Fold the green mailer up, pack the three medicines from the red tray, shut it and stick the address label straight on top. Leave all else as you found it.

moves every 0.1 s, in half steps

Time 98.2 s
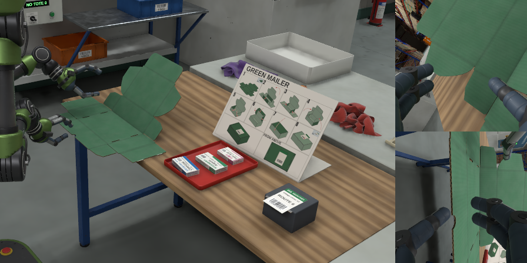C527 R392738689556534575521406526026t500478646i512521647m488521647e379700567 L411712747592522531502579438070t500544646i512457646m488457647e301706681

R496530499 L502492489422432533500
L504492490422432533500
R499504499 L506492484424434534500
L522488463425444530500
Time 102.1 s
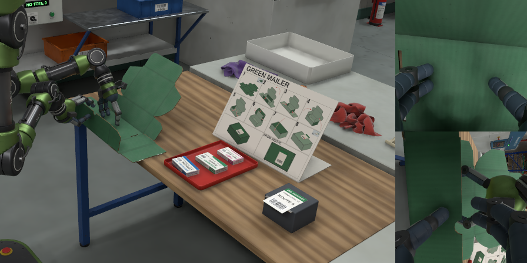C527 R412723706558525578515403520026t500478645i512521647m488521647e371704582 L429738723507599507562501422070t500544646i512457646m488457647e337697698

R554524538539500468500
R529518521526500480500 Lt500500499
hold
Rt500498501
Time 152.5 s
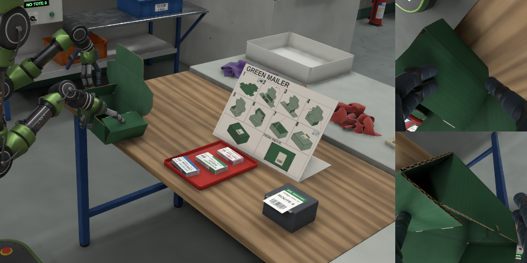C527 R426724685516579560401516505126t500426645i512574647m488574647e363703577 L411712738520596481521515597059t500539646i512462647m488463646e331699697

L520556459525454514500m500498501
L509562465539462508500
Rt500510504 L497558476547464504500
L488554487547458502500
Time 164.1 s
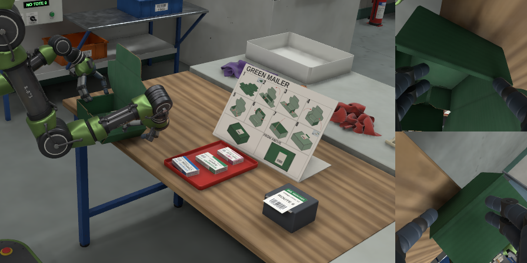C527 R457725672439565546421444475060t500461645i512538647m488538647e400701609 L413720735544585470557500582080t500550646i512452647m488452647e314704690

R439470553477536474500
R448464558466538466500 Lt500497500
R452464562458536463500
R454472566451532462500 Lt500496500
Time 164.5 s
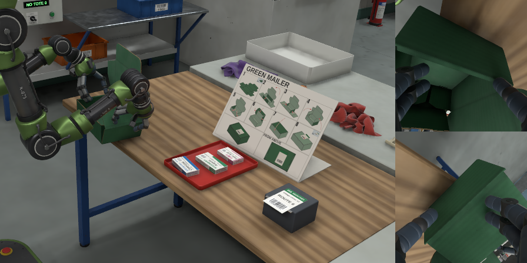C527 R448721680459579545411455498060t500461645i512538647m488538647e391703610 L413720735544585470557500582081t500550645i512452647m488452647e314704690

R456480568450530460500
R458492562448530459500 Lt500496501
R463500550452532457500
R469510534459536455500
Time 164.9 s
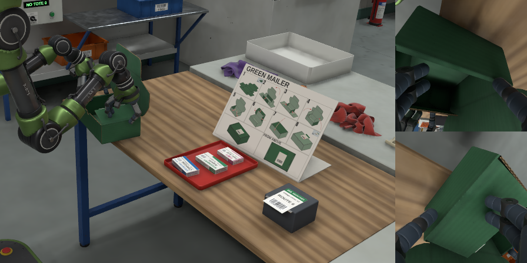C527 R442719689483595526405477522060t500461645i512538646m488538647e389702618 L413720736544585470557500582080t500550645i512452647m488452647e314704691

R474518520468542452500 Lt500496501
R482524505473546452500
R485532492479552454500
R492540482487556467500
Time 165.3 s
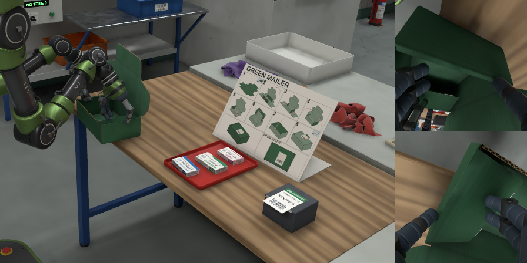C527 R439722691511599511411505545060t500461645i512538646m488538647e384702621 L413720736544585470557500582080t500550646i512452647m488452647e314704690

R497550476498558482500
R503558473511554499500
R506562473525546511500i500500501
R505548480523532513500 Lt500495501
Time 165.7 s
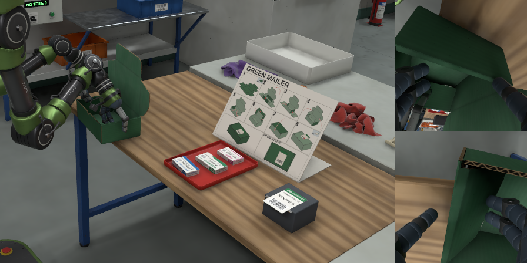C527 R439730688520598509428508568061t500461645i512540646m488538647e383703619 L413720736544584469557500582080t500549646i512452647m488452647e314704691

hold
R501512493507508504500i500497500 Lt500495500
hold
Ri500496500
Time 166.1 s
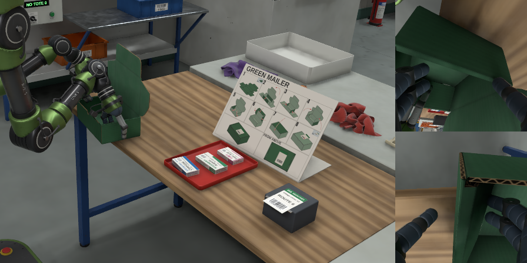C527 R440734686517597515433500574061t500461645i512540647m488538647e383703617 L413720736544584470557500582080t500549645i512452647m488452647e314704691

Ri500496500
Rt500504500i500499500m500496500
R500504500t500512500i500500499m500488500
R500508500t500512500i500501500m500488500
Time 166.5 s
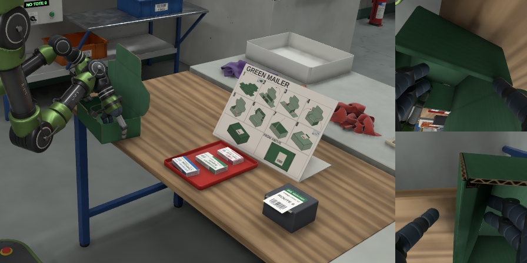C527 R440734686516597515433500574055t500465645i512540647m488535647e383703617 L413720736544585469557500582080t500549645i512452647m488452647e314704691

R500512500t500512500m500492500
R500514497t500512500m500503500 Lt500499501
Rt500505499i500495500m500495499 Lt500503500
R499508499t500516494i500484498m500484496
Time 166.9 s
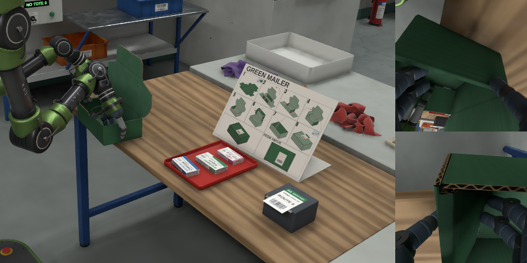C527 R440735686517597515433500574043t500475646i512540647m488531647e382703616 L413722735542585468557503582077t500546646i512452647m488452647e314704691

Rt500526487i500475495m500472491 Lt500503500
R499502499t500528486i500476494m500473491 Lt500502500
R503498497t500527487i500479494m500475491
R504496493i500482495m500477492
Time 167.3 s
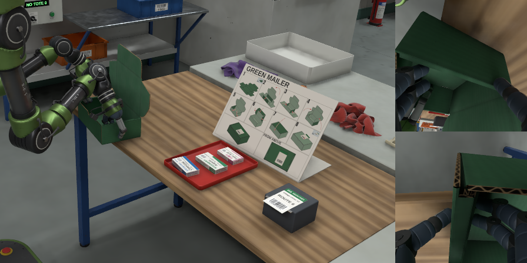C527 R440736686516598515433500574021t500484642i512525644m488519644e382703616 L413722735542585468557503582082t500551646i512452647m488452647e314704691

R505498491i500482495 Lt500498500
R505498491t500525488i500484495m500479492 Lt500497500
R505498491i500486495m500480492 Lt500496500
R505496494t500520490i500488496m500482493 Lt500495500
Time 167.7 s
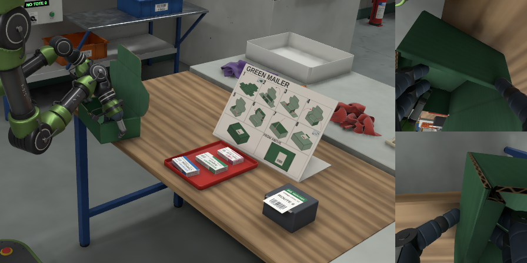C527 R441736684516598515433500574004t500492640i512516643m488511643e382704615 L413722735542585468557503582083t500552645i512452647m488452647e314704691

Rt500520490 Lt500495500
Ri500487496m500481492 Lt500495500
Rt500521489i500486495m500479491
hold
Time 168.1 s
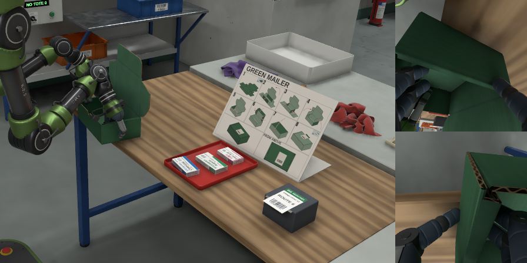C527 R441736684516598515433500574004t500492641i512516643m488511644e382704614 L413722735542585468557503582080t500549645i512452647m488452647e314704691

hold
R499498499t500522488i500485494m500478490
Lt500497501
hold
Rt500517491i500489496m500483493
R500498500504496498500t500506498i500496499m500494498
R499496499505496497500t500499500i500501500m500501500
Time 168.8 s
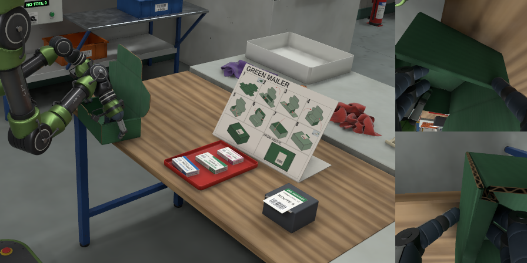C527 R441736684517597515433500574004t500492642i512516644m488511645e382704614 L413722735542585468557503582079t500548646i512452647m488452647e314704691

R495490490504504496500t500498500i500502500m500502500
R491480484497510495500t500498500i500503500m500503500 Lt500498500
R496466480485500492500t500497500i500504500m500504500
R503454484474482490500t500483501i500514501m500515500
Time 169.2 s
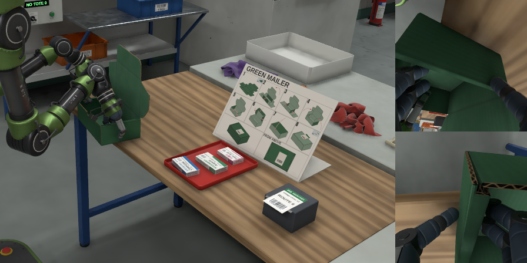C527 R441734682519597515434502575011t500488643i512519644m488514645e381704613 L413722735542585468557503582078t500547646i512452647m488452647e314704691

R509450492464462486500t500474502i500523502m500523501 Lt500502500
R509450502459448482500t500469502i500529502m500528501
R506456511459440480500t500476501i500522501m500523501
R504460517459434477500i500511500
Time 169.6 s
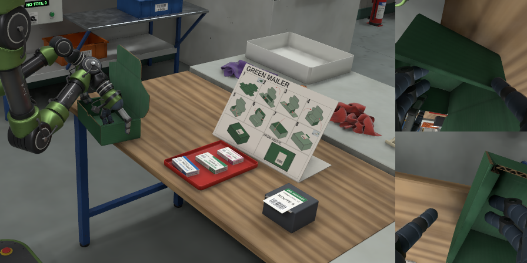C527 R442727682526597501420521556069t500457646i512546647m488541647e381703616 L413722735542585467557503582079t500548646i512452647m488452647e314704691

R500468521463432475500i500502500
R494476524466430475500i500499500
R491484525470428476500
R489490525472428480500
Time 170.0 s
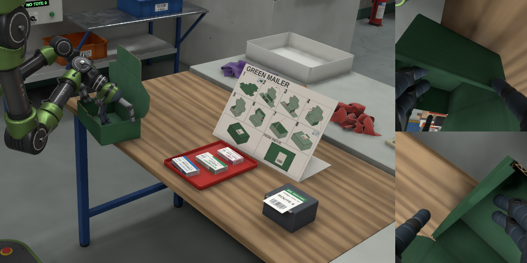C527 R442723685539592495410539519079t500452645i512548647m488547647e379704613 L413722735542585467557503582079t500548646i512452647m488452647e314704691

R489494525475430483500
R490498523477436487500
R492500517484454491500
R495500509490472496500
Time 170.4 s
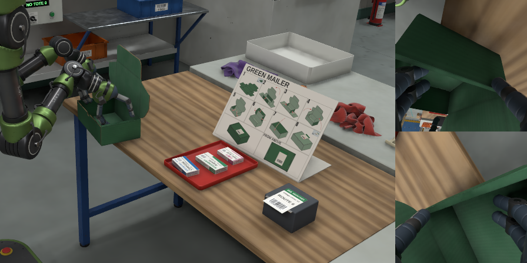C527 R441722689547588498413546483079t500451645i512548647m488547647e376705607 L413722735542585468557503582079t500548646i512452647m488452647e314704691

hold
R499500499500496500500
hold
hold
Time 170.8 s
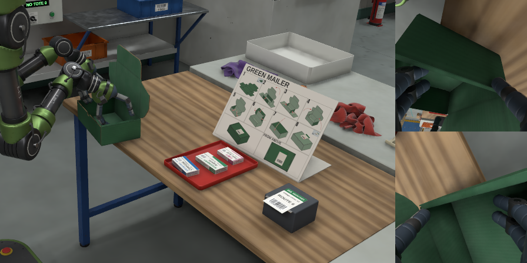C527 R441722689547588499414546478079t500451645i512548647m488547647e376705606 L413722735542585468557503582079t500548646i512452647m488452647e314704691

R500506492499500501500
R499514486497498503500
R501522484495498509500
R505528488496496513500
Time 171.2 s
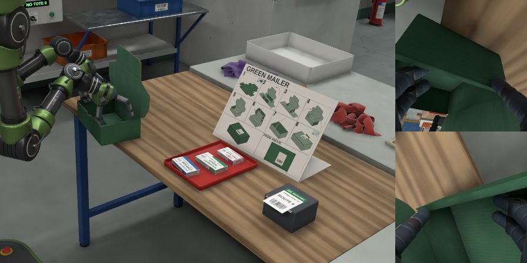C527 R441724688546589498414545477079t500451645i512548647m488547647e376705605 L413722735542585468557503582079t500548646i512452647m488452647e314704691

R507530493495496517500
R508532497495496520500
R508540497494496522500
R511546497494496522500
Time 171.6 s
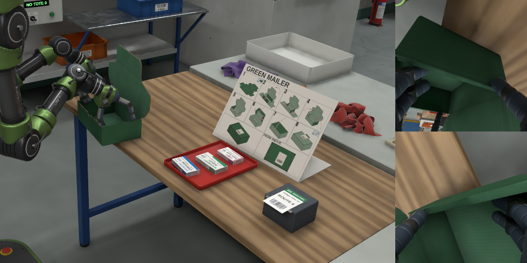C527 R441726688541591498412539474082t500448644i512547647m488547647e376705606 L413721735542585468557503582079t500548646i512452647m488452647e314704691

R510546495t500504502
R510544495t500506503i500502500
R507538495494500513500i500503499
R504526496493500507500t500510503
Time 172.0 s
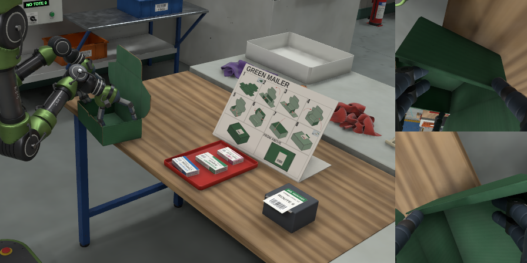C527 R442726688540592499412538473087t500443644i512547647m488547647e376705606 L412721734542585468557503582080t500548646i512451647m488452647e314704691

R500514494496500502500t500511502i500498500m500497500 Li500501500
R497502495498500496500t500517502i500493500m500492500
R495500493t500524500i500487499m500487499
Rm500489499 Li500502500
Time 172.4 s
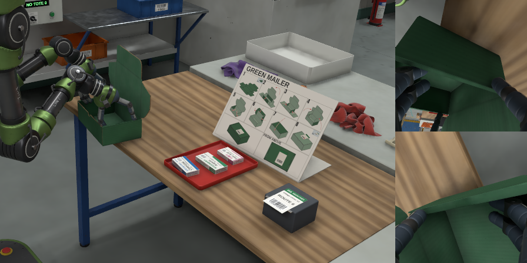C527 R442726688544590499413542473075t500448645i512541647m488541647e376705604 L413722735542585467557503582080t500548646i512451647m488452647e315704691

R494502495t500503500i500508500m500507500 Li500502500
Ri500513500 Li500502500
Ri500515500
Ri500506500
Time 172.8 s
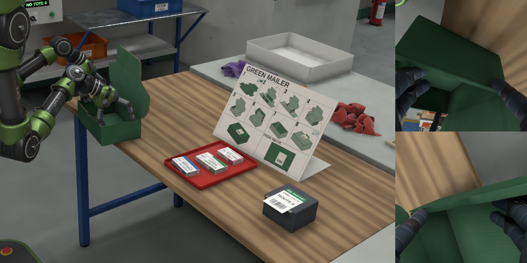C527 R441725687543590499413542473080t500450645i512547647m488546647e376705604 L413722735542585468557503582079t500548646i512452647m488452647e314704691

Rt500500501i500505500m500504500 Lt500503500i500498500m500497500
R497496500500500500500t500490501i500513499m500511500 L500488497t500512500i500488500m500489500
R496486504t500482500i500522498m500517500 L503476494t500517500i500480500m500484500
R491482513507496507500t500480499i500523497 L509476478519506506500i500484500
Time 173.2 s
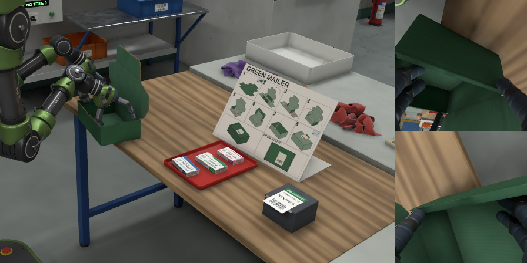C527 R441725688543590499413541473092t500445646i512554647m488553647e376705604 L413721735542585468557503582092t500555646i512446647m488446647e315704691

R485480519515494516500t500489499i500512498 L515490460540516512500i500493499
R481488524521490527500t500499500i500500501 L521506444559522518500
R479494524524490533500t500499500 L522516436568526520500i500501500
R485504516520490537500t500507502i500492502m500495501 L518524449552520523500
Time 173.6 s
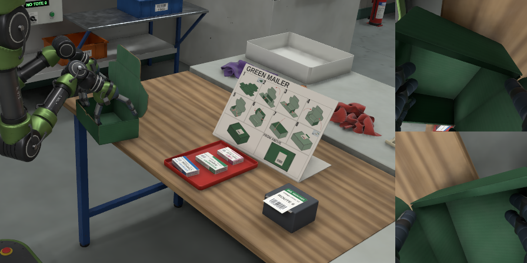C527 R439723691533594508410534473116t500433646i512568646m488564647e376705605 L416720729533593486565489575113t500566646i512435646m488436647e315704688

R495516509513494539500t500515503i500487503m500489502 L513532471531512522500
R504526501508498539500t500522503i500483503m500483502 L507540493511504523500
R508530497505500539500t500496498i500503499m500504499 L504542504501500523500
R510528495503500532500 L503536508497498519500
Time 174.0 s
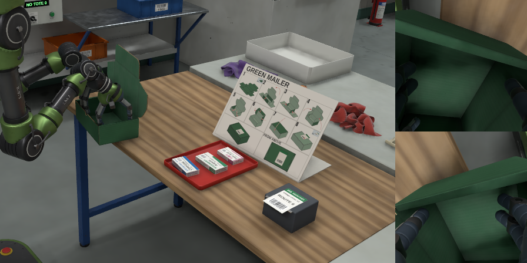C527 R438727692513598514405517472088t500448648i512555649m488553649e378705607 L418726726520598496570488570113t500566646i512436647m488436647e318704687

R508520497501498525500 L503524505496498513500
R514510496 L509514502498496509500
R524504497500496508500 L518506498499496504500
R538502499500496503500t500498500 L532502497499494501500
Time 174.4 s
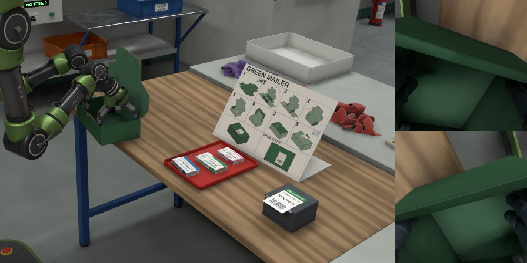C527 R440729692502599515404506471112t500435645i512564647m488564647e380705609 L419729727514599495569493572113t500566646i512436647m488436647e322703689

R555500501501492501500 L545500495500492500500
R571500502500490500500m500501500 L559500494500490500500
R582500501500488500500 L569500492500488500500
R588498501500488500500 L575498492500488500500
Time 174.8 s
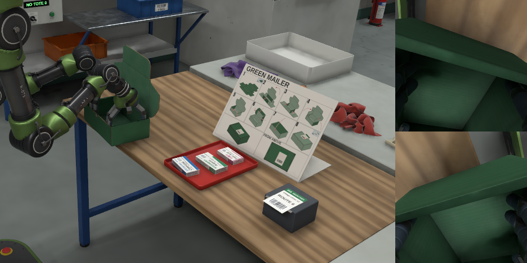C527 R449729693501599515406505467114t500434646i512564647m488564647e384704613 L427730726514599496566494575113t500566646i512436647m488436647e329701690

R591498501501488499500 L576498490500488500500
R587498502501488499500 L572498492501488499500
R579498501501490499500t500501500 L565498494501488499500
R564498501501492499500 L552498493
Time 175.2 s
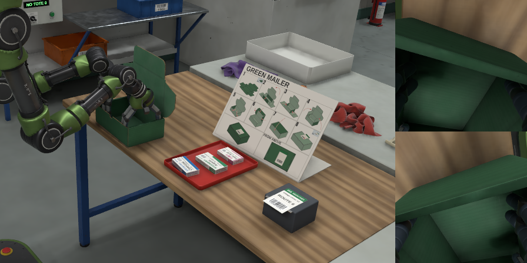C527 R461729693500599515408505462114t500434646i512564647m488565647e391702617 L437730725514599496562494578113t500566646i512436647m488436647e338697691

R548498500501494499500 L539498495500492500500
R530498500 L525498496
R516498501
hold
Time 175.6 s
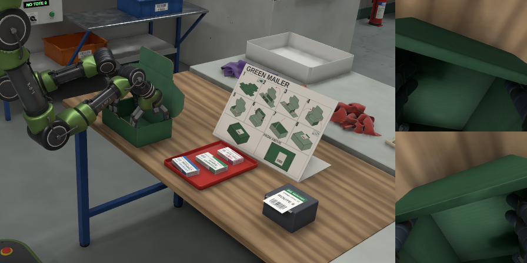C527 R469729693499599515409506458112t500435646i512564647m488565647e395701619 L443730725514599497558494581113t500566646i512436647m488436647e343695692

hold
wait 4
R497498497 L496498499
hold
hold
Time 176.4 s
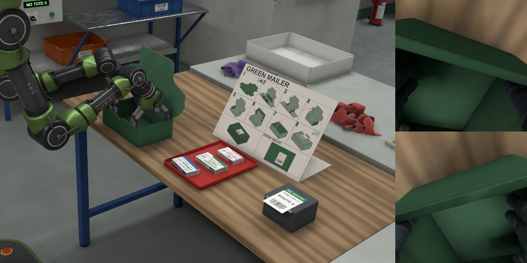C527 R469729693500599516409506459113t500435646i512564647m488565647e395701619 L443730725514599497558494581113t500566646i512436647m488436647e343695691

L497498500
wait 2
R493476499t500506500i500494500m500494500 L496476496t500494500i500506500m500506500
R487454496t500512500i500489500m500489500 L492452491500500497500t500489500i500511500m500511500
R486424495504506501500t500511500i500489500m500489500 L489424488495496493500t500489500i500511500m500511500
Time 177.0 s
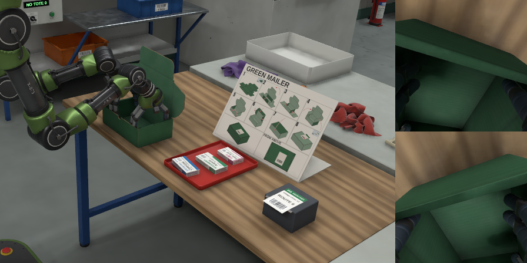C527 R469727693500599516409506459102t500440646i512559647m488559647e395700619 L443727724515599497558494581102t500560646i512441647m488441647e343695691

R487412491512514505500t500511500i500489500m500489500 L485408492488490487500t500490500i500511500m500511500
R492418488528534511500t500511500i500489500m500489500 L480410501472476475500t500490500i500511500m500511500
R496436483542552519500t500504500i500497500m500497500 L473420516457464458500t500494500i500503500m500502500
R506458476551566527500t500516499i500488500m500488500 L454428545454464443500t500492500i500506500m500506500
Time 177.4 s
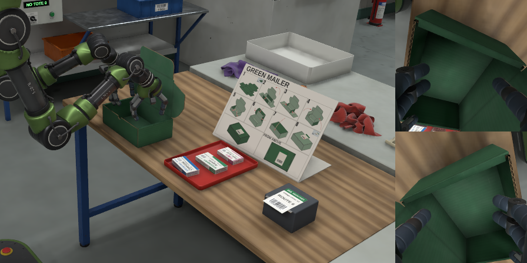C527 R468716692498597523405506468079t500452646i512548647m488548647e395700619 L442716723523597491552496585080t500550646i512452647m488453647e341696693

R512474468556574531500t500501500i500499500m500499500 L439432571458466433500t500499500i500503500m500503500
R525488458556578534500t500514498i500488499m500488499 L437444573453462436500t500497500i500504500m500504500
R534496447554580532500t500496500i500501500m500501500 L451460558440456447500t500488498i500509499m500509499
R545504438553582534500m500501500 L467478537427452459500t500498500i500502500m500501500
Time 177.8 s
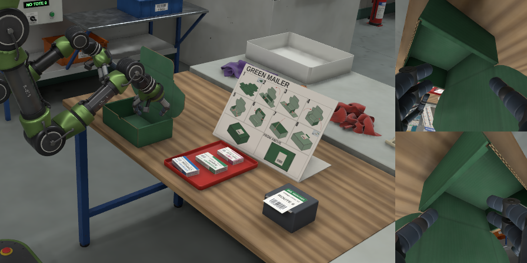C527 R470712687498584554401491511060t500462645i512540646m488540646e393702612 L434705733559577475532506595069t500543646i512457647m488457647e327701695

R553510432551582533500 L480488525419450470500t500490498i500508499m500508499
R556514429553582534500 L487496515417448479500t500505500i500497500m500497500
R554516430553582534500 L491498508414448485500
R551514431554582532500 L493500505413448489500
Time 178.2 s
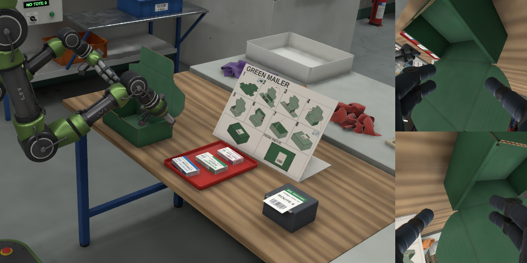C527 R479713678512568573417466545071t500456646i512543647m488543647e389704606 L432703736577554466510543590065t500541645i512459646m488459646e322702695

R550516432553582531500 L494500500413448489500
R549516434554582530500 L494502500412446491500
R546516439555582528500 L494504500412446491500
R533512454558582528500 L494502500412446491500
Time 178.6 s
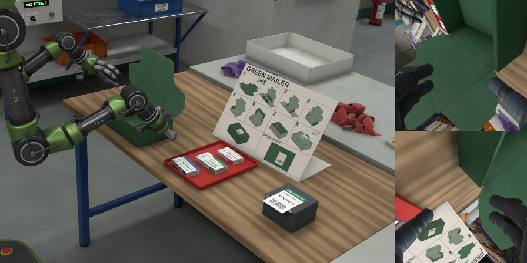C527 R488716668535550579449439561071t500456646i512543647m488543647e384705602 L431703736589533469492579561070t500544645i512457646m488457646e319703694

R518508471560580526500 L496502499412448491500
R505504486560580526500 L496502499413448492500
R500502494561580525500 L497500497413448492500
R498502496561580525500 L496502499412448491500
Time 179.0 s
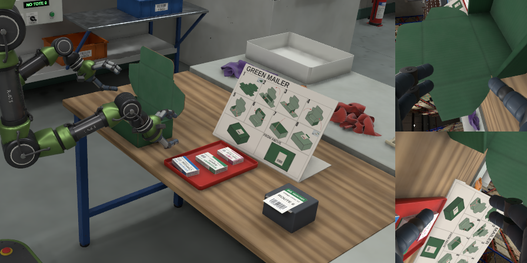C527 R491716665561533572484416552071t500456646i512543647m488543647e378705599 L431703736597517484486598516070t500544645i512457646m488457646e315704692

R500502497561580525500 L497500497412446491500
R500502497562580526500 L496500499412448491500
R499500499562580526500 L494496500412448491500
R499500499562580526500 L489492506409454491500
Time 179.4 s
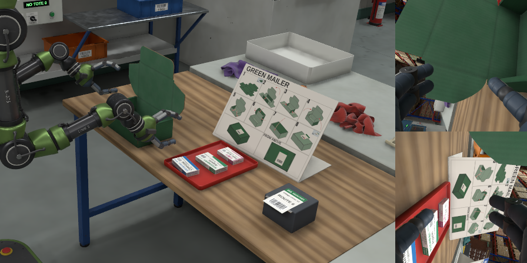C527 R492716664584523550513404524071t500456646i512543647m488543647e374706598 L431703737599509506494595468070t500544645i512457646m488457646e311705688

R500500500561578525500 L485490514408458492500
R500500500561578525500 L481486521405462492500
R503500500561578525500 L480484525402466495500
R503498500562580526500 L479482527402472498500
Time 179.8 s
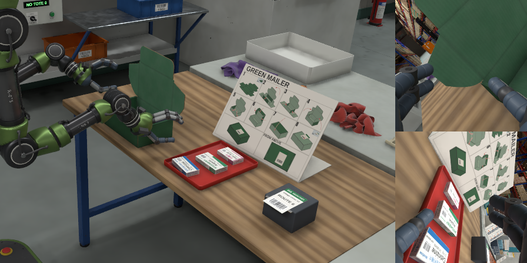C527 R492717663595525520528405484071t500456646i512543647m488543647e376705600 L429701740597511523509568427070t500544645i512457646m488457646e308705687

R503500497562580526500 L479480527400478501500
R512500489562580526500 L480480528400484504500
R523502475561580525500 L480480528403490507500
R538504461561580522500 L484484521422494506500
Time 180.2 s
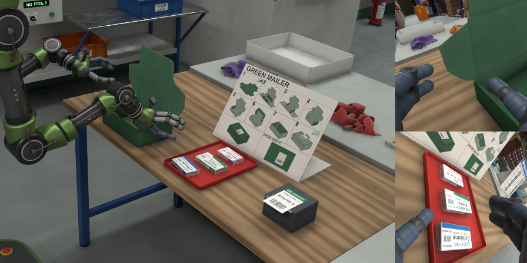C527 R494717662592537490525421444071t500456646i512543647m488543647e382705605 L426699744594525523518522404070t500544645i512457646m488457646e310705690

R548506449561582522500 L488488513448498504500
R554508443561582519500
R556508440561582519500 L496496502
R556508440562582518500
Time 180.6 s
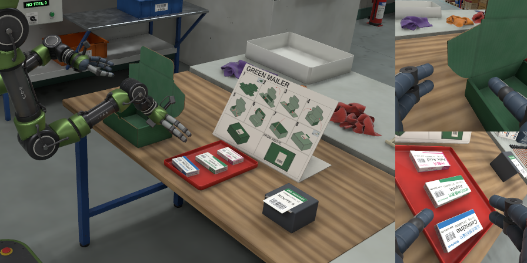C527 R502719653578554467502445416071t500456646i512543647m488543647e391703609 L424698746593531518519501402070t500544645i512457646m488457646e312704693

R556508440562582518500
R555506442560582517500
R553506440560582517500
R553506440559582515500
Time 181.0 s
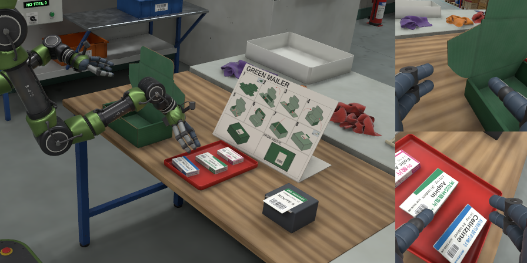C527 R510721644555573458468472410071t500456646i512543647m488543647e401700612 L424698746593531518519500402070t500544645i512457646m488457646e312704693

R552506442559582515500
R552506442560582514500
R549506445557578514500
R535504458543558509500
